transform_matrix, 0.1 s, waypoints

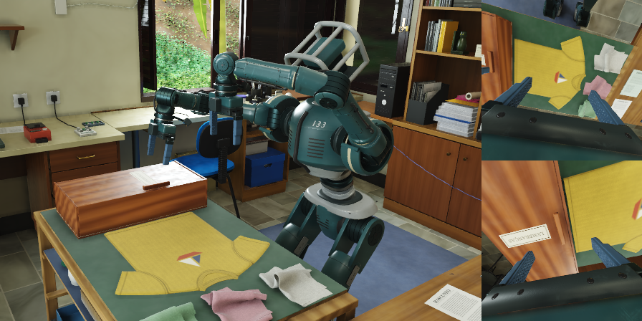R 536 -287 235, 19 0 -98, 1 100 0, 110. L 473 28 380, 0 0 -100, 0 100 0, 110. Base. Camera 1235 1148 764, -56 -76 -32, -81 58 3
right matrix: -0.982 0.013 0.188 0.536 0.013 1.000 -0.002 -0.287 -0.188 0.000 -0.982 0.235; gripper: 0.110
left matrix: -1.000 0.000 0.000 0.473 0.000 1.000 0.000 0.028 0.000 0.000 -1.000 0.380; gripper: 0.110
base: 0.000 0.000 0.000

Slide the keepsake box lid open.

right matrix: -0.980 -0.001 0.199 0.536 0.001 1.000 0.009 -0.287 -0.199 0.009 -0.980 0.224; gripper: 0.092
